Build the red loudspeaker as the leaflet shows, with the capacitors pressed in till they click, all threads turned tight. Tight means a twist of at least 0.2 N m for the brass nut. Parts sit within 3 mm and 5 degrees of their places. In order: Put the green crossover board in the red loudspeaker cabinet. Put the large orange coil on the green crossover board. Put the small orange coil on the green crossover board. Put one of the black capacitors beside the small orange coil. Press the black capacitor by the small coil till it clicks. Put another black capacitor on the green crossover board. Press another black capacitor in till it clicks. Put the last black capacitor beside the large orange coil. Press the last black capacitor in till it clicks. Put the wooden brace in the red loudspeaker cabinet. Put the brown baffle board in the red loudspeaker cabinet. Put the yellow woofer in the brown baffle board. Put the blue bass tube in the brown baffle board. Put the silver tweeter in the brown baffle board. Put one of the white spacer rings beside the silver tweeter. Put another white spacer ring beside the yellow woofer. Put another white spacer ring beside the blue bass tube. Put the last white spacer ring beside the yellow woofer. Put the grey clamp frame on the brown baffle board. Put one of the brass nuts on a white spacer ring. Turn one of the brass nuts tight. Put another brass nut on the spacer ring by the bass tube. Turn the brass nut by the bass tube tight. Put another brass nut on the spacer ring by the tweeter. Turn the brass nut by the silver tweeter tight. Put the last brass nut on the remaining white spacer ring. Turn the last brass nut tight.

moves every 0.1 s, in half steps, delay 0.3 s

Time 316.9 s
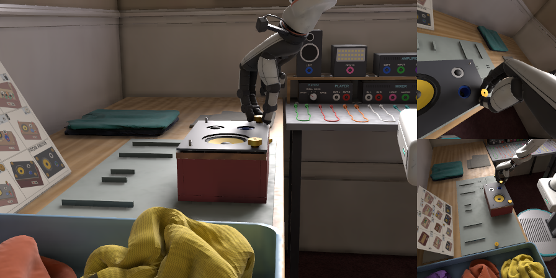C513 R530550539499600500450500586019t521546676i533587678m509586678r486557594l470555584e615410481

R497498500498602499500t505536485i497483494m499487494r500500496l501501496
R498498503500604497500t505534487i497485495m500488495r500500496
R498498503500606497500t505531488i497486495m500489495r500501496l501501497
R499498504498606499500t505529489i497487496m500491496r500501496l500501497
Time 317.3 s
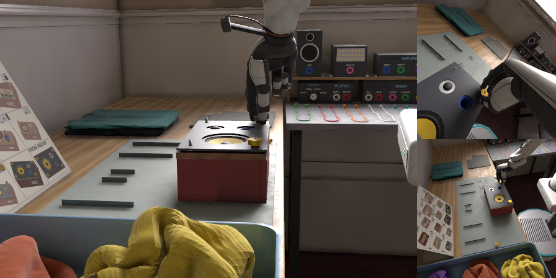C513 R530550538498600500512500599014t520549675i534586677m508583676r486557588l470557580e602413483

R499500504498606499500t504525491i498489496m500492497r500501496l500501497
R499500504498606499500t504522493i498490497m500494498r499501496l500501497
R501500506497606500500t504519493i498491497m500495498r499501497l500501497
R501500506497606500500t504517494i498492497m500495498r499502498
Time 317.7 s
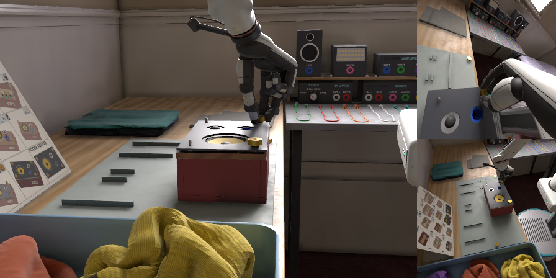C513 R530550538499600501586500551015t520549676i534587677m508583676r486558583l470558575e583420490

R502500504497606500500t504516495m500496498r500502498l500501498
R504498505497604500500t503519494i499491497m500495498r500502499
R504498505499604502500t503524492i498488496m500493497r500502499
R505498504499606502500t504527490i498487496m500492496
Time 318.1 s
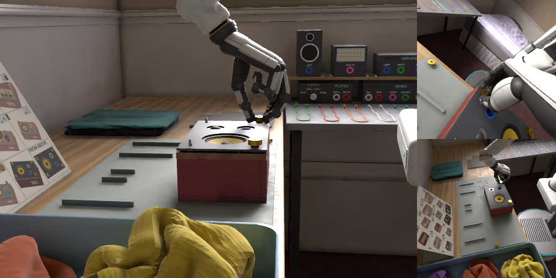C513 R529550539499600501596501473015t521548676i533587677m508583676r486560580l469560572e574429501

R506498505499604502500t504526491
R505498504498574503500t504527491i498486496m500491497
R506498502498532503500
Rt504525491i497487496
